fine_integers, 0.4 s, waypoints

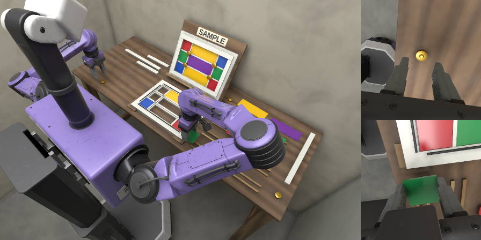R 372 -139 61, 1 -1 -100, 100 8 1, 54. L 353 474 65, 0 0 -100, 100 3 0, 41. Base. Camera -51 -449 819, 47 40 -79, 65 -76 0
37153,-13893,6113,21288,22978,11,5410,35297,47366,6541,21921,22499,-7,4138,0,0,0

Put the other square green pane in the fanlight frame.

41770,2310,7124,21713,22828,830,4408,35340,47417,6490,21918,22496,-26,4138,1,0,0
